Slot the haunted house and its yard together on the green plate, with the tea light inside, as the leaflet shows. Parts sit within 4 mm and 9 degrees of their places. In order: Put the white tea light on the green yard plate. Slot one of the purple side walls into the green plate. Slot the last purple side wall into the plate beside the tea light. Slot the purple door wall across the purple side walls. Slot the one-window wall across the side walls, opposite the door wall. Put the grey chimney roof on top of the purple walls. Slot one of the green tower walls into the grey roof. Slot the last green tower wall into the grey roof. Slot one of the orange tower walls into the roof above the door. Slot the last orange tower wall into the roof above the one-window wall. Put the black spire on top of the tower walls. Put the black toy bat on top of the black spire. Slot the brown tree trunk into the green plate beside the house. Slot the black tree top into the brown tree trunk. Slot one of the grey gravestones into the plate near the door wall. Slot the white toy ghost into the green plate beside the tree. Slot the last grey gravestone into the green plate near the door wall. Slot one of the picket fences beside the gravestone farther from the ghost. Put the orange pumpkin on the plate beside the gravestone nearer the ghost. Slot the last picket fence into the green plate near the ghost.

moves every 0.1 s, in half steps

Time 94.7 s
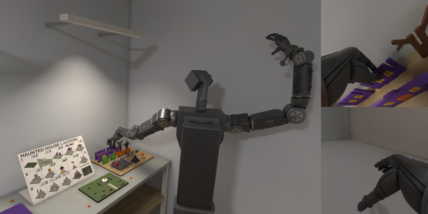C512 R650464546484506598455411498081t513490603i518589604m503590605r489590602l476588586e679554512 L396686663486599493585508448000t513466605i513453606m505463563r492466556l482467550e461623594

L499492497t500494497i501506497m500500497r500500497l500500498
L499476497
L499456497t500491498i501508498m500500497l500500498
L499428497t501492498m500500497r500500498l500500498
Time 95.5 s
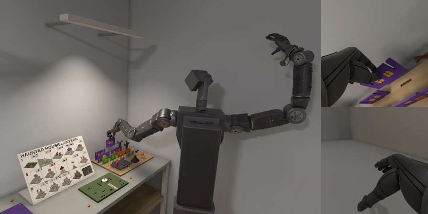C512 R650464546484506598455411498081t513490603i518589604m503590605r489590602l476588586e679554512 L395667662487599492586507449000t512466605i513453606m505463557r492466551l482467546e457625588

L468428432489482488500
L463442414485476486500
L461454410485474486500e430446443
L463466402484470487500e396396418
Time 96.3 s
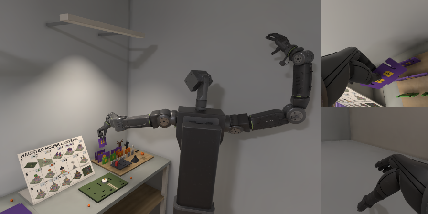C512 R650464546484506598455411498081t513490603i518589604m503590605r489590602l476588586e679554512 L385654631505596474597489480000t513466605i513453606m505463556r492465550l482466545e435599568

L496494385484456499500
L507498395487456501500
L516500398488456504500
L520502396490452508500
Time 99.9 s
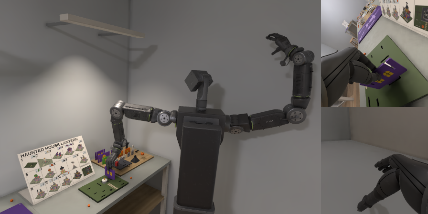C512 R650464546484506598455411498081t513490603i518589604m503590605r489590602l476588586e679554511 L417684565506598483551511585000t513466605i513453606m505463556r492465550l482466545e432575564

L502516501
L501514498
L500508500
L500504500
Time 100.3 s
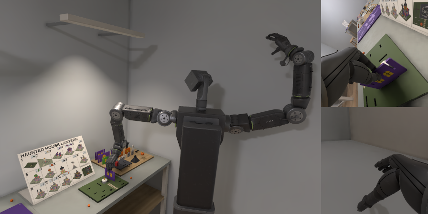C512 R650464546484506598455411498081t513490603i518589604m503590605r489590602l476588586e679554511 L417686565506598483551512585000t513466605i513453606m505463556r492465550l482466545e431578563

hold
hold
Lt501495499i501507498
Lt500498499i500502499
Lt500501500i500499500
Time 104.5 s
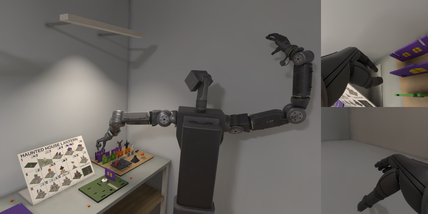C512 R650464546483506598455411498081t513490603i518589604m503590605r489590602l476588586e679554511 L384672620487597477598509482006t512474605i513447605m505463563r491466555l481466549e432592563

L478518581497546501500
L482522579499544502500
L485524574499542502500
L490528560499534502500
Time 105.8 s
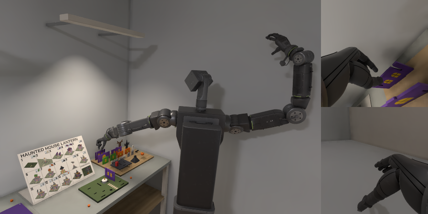C512 R650464546484506598455411498081t513490603i518589604m503590605r489590602l476588586e679554511 L379680639479596481585508448006t512474605i513447605m505463563r491466555l481466549e440611573

L501524498
L500530500t500495499i500501500l501501501
L500528500t500493499i500503500
L500520500
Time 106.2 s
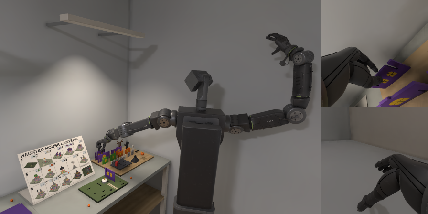C512 R650464546484506598455411498081t513490603i518589604m503590605r489590602l476588586e679554511 L379684639479596482584509447003t512471604i513448605m505463563r491466555l482467549e442614575

L501512498t500496500i500504500
Lt500497500i500504500
Lt500497500i500504500
Lt500496500i500504500
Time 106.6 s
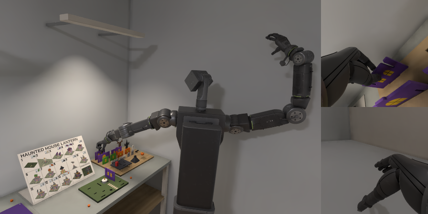C512 R650464546484506598455411498081t513490603i518589604m503590605r489590602l476588586e679554511 L379686639478596482584509447000t512467604i513451605m505463563r491466555l482467550e443615575

L501498498t500499499i500502499
L501492498t501495498i501505498m500500498r500500498l500500499
L501476498m500500497l500500498
L501456496500498500500t501494498i501506498r500500497
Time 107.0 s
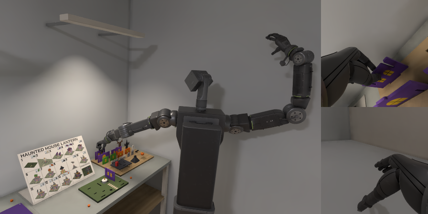C512 R650464546484506598455411498081t513490603i518589604m503590605r489590602l476588586e679554511 L379685639478596482584509447000t513466604i514453605m505463562r491466555l482467549e442614574

L499430483500492500500m500500497l500500498
L500410467500486500500m500500497r500500498l500500498
L501404443500476500500r500500498
L505412422500466500500
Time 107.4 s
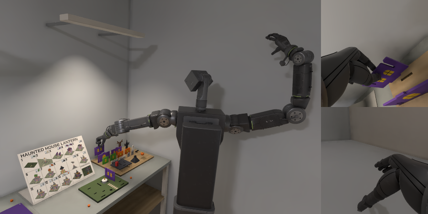C512 R650464546484506598455411498081t513490603i518589604m503590605r489590602l476588586e679554511 L378672634479596481588510453000t513466604i514453605m505463558r492467552l482467546e435603567

L508430410500458500500m500500498r500499498l500499499
L513448403498454499500
L516466403498452499500
L515476400498450499500
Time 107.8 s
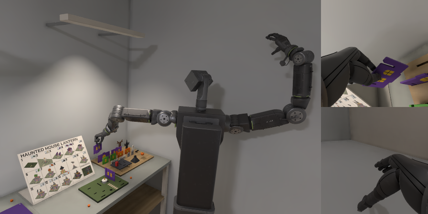C512 R650464546484506598455411498081t513490603i518589604m503590605r489590602l476588586e679554511 L380663621484596477596510473000t513466604i514453605m506463556r492466550l482466545e432580565

L516484398498450499500
L515490396498450499500
L517496397498450499500
L519502398500452500500
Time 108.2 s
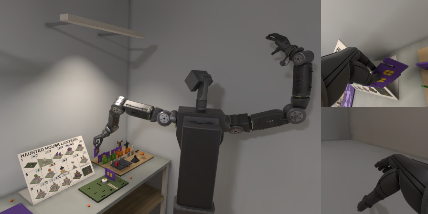C512 R650464546484506598455411498081t513490603i518589604m503590605r489590602l476588586e679554511 L383661602492596473599509504000t513466604i514453605m506463556r492466550l482466545e433567566

L522506400500452500500
L524510401500452500500
L527512403498452499500
L530516403497452501500
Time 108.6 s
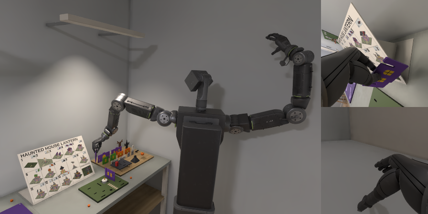C512 R650464546484506598455411498081t513490603i518589604m503590605r489590602l476588586e679554511 L387663586499596472595509530000t513466604i514453605m506463556r492466550l482466545e434563565

L533520402497452501500
L534524403497450501500
L536528404500450500500
L538532405500452500500
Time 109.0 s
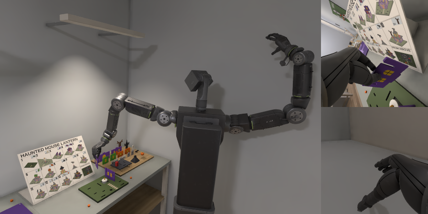C512 R650464546484506598455411498081t513490603i518589604m503590605r489590602l476588586e679554511 L393666570507596473583510555000t513466604i514453605m506463556r492466550l482466545e434562564

L541536407500452500500
L543540409498452499500
L542546413498454499500
L540552421498460499500
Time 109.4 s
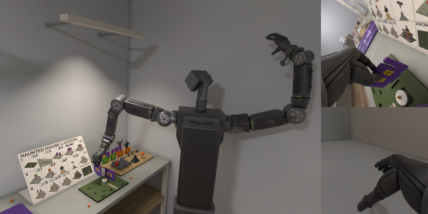C512 R650464546484506598455411498081t513490603i518589604m503590605r489590602l476588586e679554511 L400673555514596475565510576000t513466604i514453605m506463556r492466550l482466545e433565563

L531552441500470500500
L520546463500482500500
L512532482
L505516492499496502500
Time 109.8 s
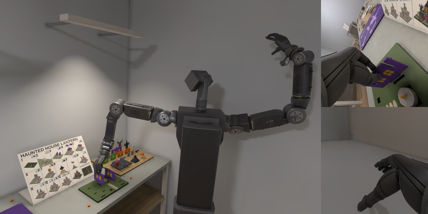C512 R650464546484506598455411498081t513490603i518589604m503590605r489590602l476588586e679554511 L404681547518596478554510584000t513466604i514453605m506463556r492466550l482466545e432571562

hold
hold
hold
L501500503499500497500
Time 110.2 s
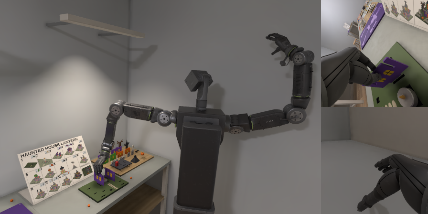C512 R650464546484506598455411498081t513490603i518589604m503590605r489590602l476588586e679554511 L404682546517596477553510584000t513466604i514453605m506463556r492466550l482466545e432572562

L499502504
L498506506499500497500
L499508504
L501512503
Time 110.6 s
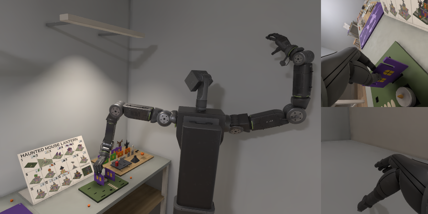C512 R650464546484506598455411498081t513490603i518589604m503590605r489590602l476588586e679554511 L404683547519596477553510584000t513466604i514453605m506463556r492466550l482466545e431573562

L502514501
L502514501
L500512500
L500508500
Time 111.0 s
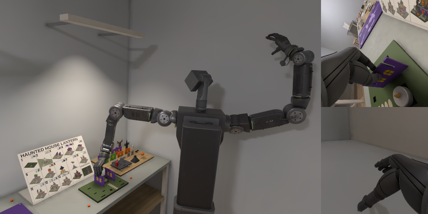C512 R650464546484506598455411498081t513490603i518589604m503590605r489590602l476588586e679554511 L404685547519596477553510584000t513466604i514453605m506463556r492466550l482466545e431576561

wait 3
Lt501495499i501504499
Lt500498500i500501500
Lt500501500i500499500
Lt500502500
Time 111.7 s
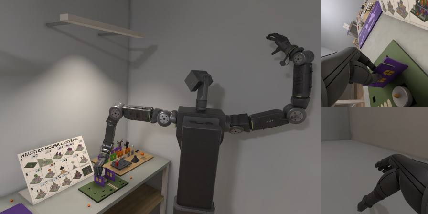C512 R650464546484506598455411498081t513490603i518589604m503590605r489590602l476588586e679554511 L404686547519596477553510584000t513467604i514452605m506463556r492466550l482466545e431576561

Lt500502500i500498500
Lt500503500i499497500
Lt500503500i499496500
Lt500505500i499498500m500500502r500500502l500500501
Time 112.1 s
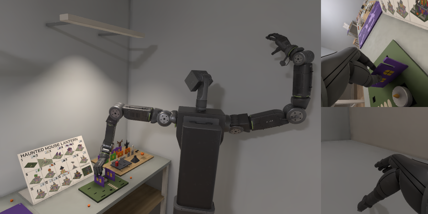C512 R650464546484506598455411498081t513490603i518589604m503590605r489590602l476588586e679554511 L404686547519596477553510584001t512470604i513449605m506463556r492466550l482466545e431576561

Li500498500m500499503r500501504l501501502
Lt500503500l500501503
Lt500502500m500499503r500500503l501501502
L500498500r500500502l500501502
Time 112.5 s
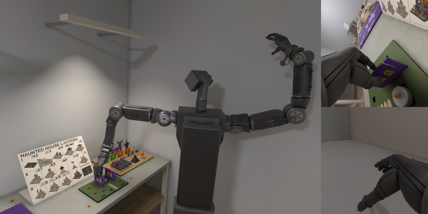C512 R650464546484506598455411498081t513490603i518589604m503590605r489590602l476588586e679554511 L404686547519596477553510584006t512473604i513448605m506462559r492466554l482467548e431576561

L500496500l500500501
L500494500m500500501r500500501l500500501
L502488501l500500501
L502474501
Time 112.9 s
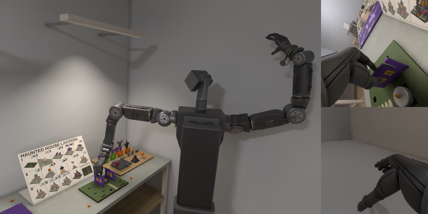C512 R650464546484506598455411498081t513490603i518589604m503590605r489590602l476588586e679554511 L404685547519596477553510584006t512474604i513448605m506462561r492466555l482467550e431576561

L502458504m500501501
L501440520502506501500
L503432540501514503500
L503434569504526505500m500500501
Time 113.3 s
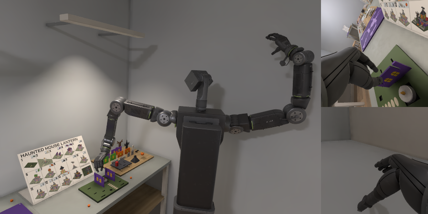C512 R650464546484506598455411498081t513490603i518589604m503590605r489590602l476588586e679554511 L404675551516596477557510582006t512474604i513448605m506463561r492466555l482467550e432567563

L504442593506536506500
L503454609509542508500
L505464613511544509500
L505474613513544509500
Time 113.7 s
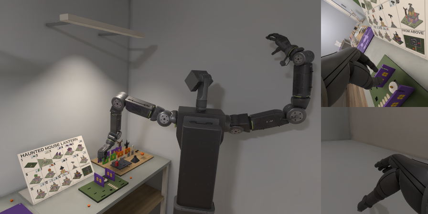C512 R650464546484506598455411498081t513490603i518589604m503590605r489590602l476588586e679554511 L405668569507597479574510566006t512474604i513448605m506463562r492466555l482467550e434560564

L504480612516544505500
L505486610517542504500
L506490609518542505500
L505494606518542505500e499510509
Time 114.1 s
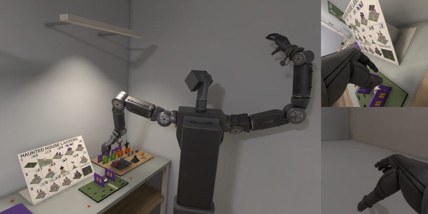C512 R650464546484506598455411498081t513490603i518589604m503590605r489590602l476588586e679554511 L405665588499599487588507547006t512474604i513448605m506463562r492466555l482467550e435560565

L505496606519544503500
L505500603521544501500
L505502603522542500500
L504504600523542501500
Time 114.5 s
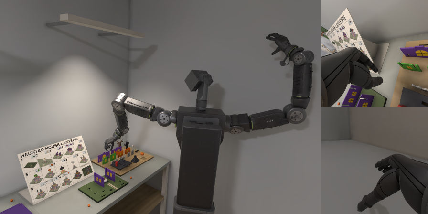C512 R650464546484506598455411498081t513490603i518589604m503590605r489590602l476588586e679554511 L405665604497600497596504527006t512474604i513448605m506463562r492466555l482467550e434563566

L504506600524542499500
L505508599524542499500
L505512599524540499500
L503512598524540499500
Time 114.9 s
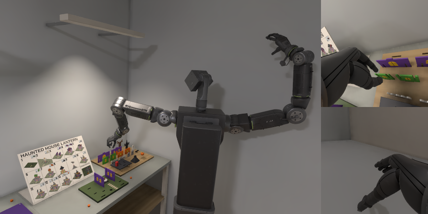C512 R650464546484506598455411498081t513490603i518589604m503590605r489590602l476588586e679554511 L406666624498599513600502501006t512474604i513448605m506463562r492466555l482467550e433569565

L503514595524540496500
L503516595524542496500
L504520593524542496500
L504524593525542495500
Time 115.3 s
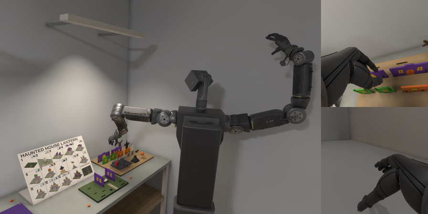C512 R650464546483506598455411498081t513490603i518589604m503590605r489590602l476588586e679554511 L407669640505597525597501477006t512474604i513448605m506463562r492466555l482467550e432580564

L504530593525540495500
L503536588524538496500
L503542580522536495500
L503546562517528496500
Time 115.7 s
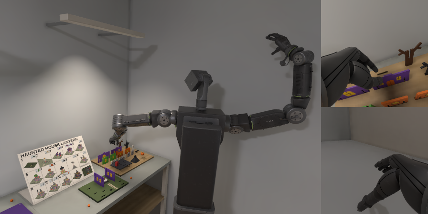C512 R650464546483506598455411498081t513490603i518589604m503590605r489590602l476588586e679554511 L408675655515593535590502456006t512474604i513448605m506463562r492466555l482467550e433596564

L503544543511518498500
L504532524507510500500
hold
hold
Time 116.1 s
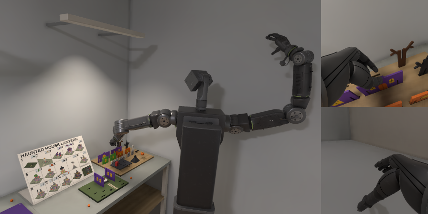C512 R650464546484506598455411498081t513490603i518589604m503590605r489590602l476588586e679554511 L408679660517591537587503451006t512474604i513448605m506463562r492466555l482467550e436606567

hold
hold
hold
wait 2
Le505520492
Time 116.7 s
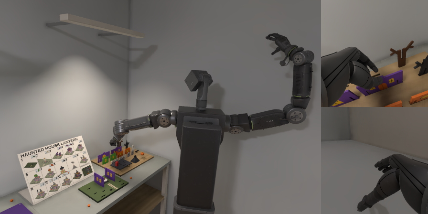C512 R650464546484506598455411498081t513490603i518589604m503590605r489590602l476588586e679554511 L408680660517591537587504451006t512474604i513448605m506463562r492466555l482467550e436606567

Le511540483
Le520558477
Le527568477
Le535574480
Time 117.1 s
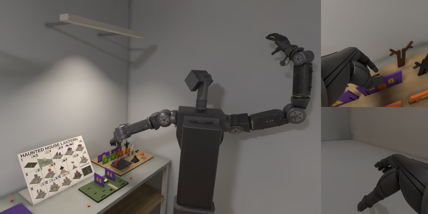C512 R650464546484506598455411498081t513490603i518589604m503590605r489590602l476588586e679554512 L408679660517591537587503451006t512474604i513448605m506463562r492466555l482467550e439614564

Le542578487
Le550582492
Le558582502
Le566578512
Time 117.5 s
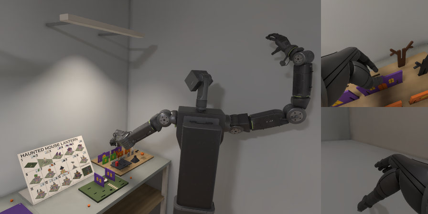C512 R650464546484506598455411498081t513490603i518589604m503590605r489590602l476588586e679554512 L408679660517591537587504451006t512474604i513448605m506463562r492466555l482467550e447627562

Le570570521
Le553550520
L501502498
hold
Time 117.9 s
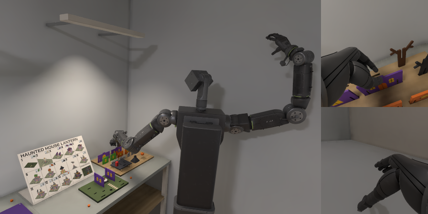C512 R650464546484506598455411498081t513490603i518589604m503590605r489590602l476588586e679554512 L408680659517591537587504451006t512474604i513448605m506463562r492466555l482467550e456636565

hold
hold
hold
L500506500
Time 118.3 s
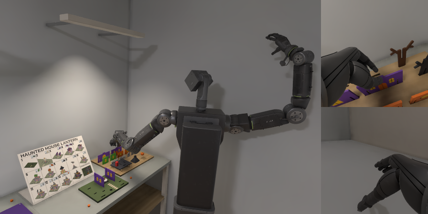C512 R650464546484506598455411498081t513490603i518589604m503590605r489590602l476588586e679554511 L408680659517591537587504451006t512474604i513448605m506463562r492466555l482467550e456637565

L500514500
L500524500501500498500
L500530500t500497500i500502500
L501526498t500495500i500504500
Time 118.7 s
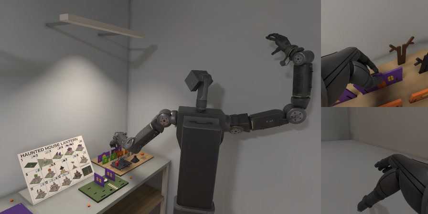C512 R650464546484506598455411498081t513490603i518589604m503590605r489590602l476588586e679554511 L408684660518591538587503451005t512473604i513448605m506463562r492466555l482467550e457637566

L499520497i500504500
L501512498t500495500i500505500
Lt500495500i500505500
Li501505500
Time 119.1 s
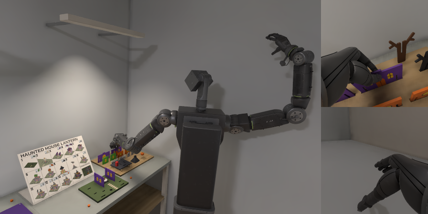C512 R650464546484506598455411498081t513490603i518589604m503590605r489590602l476588586e679554511 L408686660518591538587503451000t512468605i513453606m506463562r492466555l482467550e458637567

hold
L498498499t501496498i501505498m500500499r500500499l501500499
L498494499t501495498i501505498m500500497r500500498l501500498
L500476500t501492498i501507498
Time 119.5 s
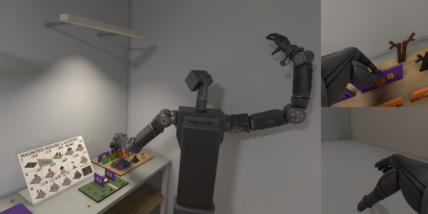C512 R650464546484506598455411498081t513490603i518589604m503590605r489590602l476588586e679554511 L408685660518591538587503451000t513467604i514454606m506463560r492466554l482467549e458637567

L501454498m500500497r500500497l500500498
L504430491t500493498m500500497l500500498
L509414479
L521408456
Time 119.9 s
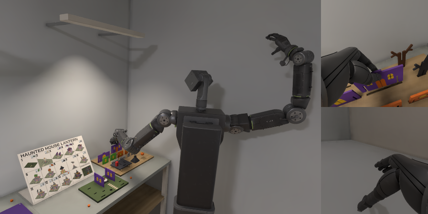C512 R650464546484506598455411498081t513490603i518589604m503590605r489590602l476588586e679554511 L409674658517591538587504451000t512466605i514454606m506463557r492467552l482467547e456636563

L534410434t501494498r500499499l500499499
L544422410
L549436391
L548452379
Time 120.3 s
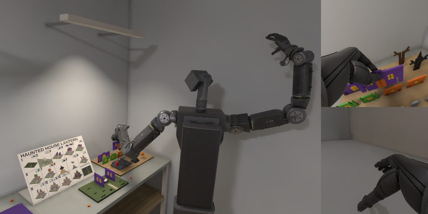C512 R650464546484506598455411498081t513490603i518589604m503590605r489590602l476588586e679554511 L416661643517591538587504451000t512466605i514454606m506463557r492466551l482466546e455638548

L545462372
L541472367499502502500
L537478366
L529486364
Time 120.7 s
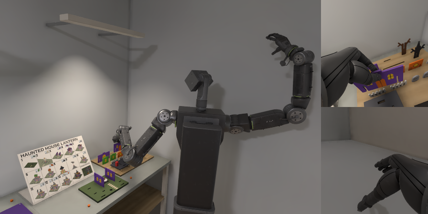C512 R650464546484506598455411498081t513490603i518589604m503590605r489590602l476588586e679554511 L423657621516591538587505451000t512466605i514454606m506463557r492466551l482466546e462640528

L523490362
L517494361e565472378
L511498359e567462382
L503502359e571454387
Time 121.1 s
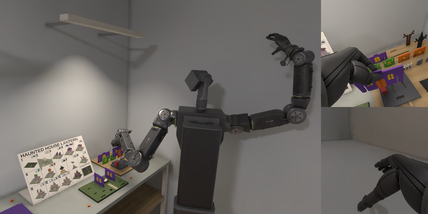C512 R650464546484506598455411498081t513490603i518589604m503590605r489590602l476588586e679554512 L426656598517591538587505450000t512466605i514454606m506463557r492466551l482466546e472636508

L498504360
L490508362
L482510362500500500500e574454426
L476514365e573472450
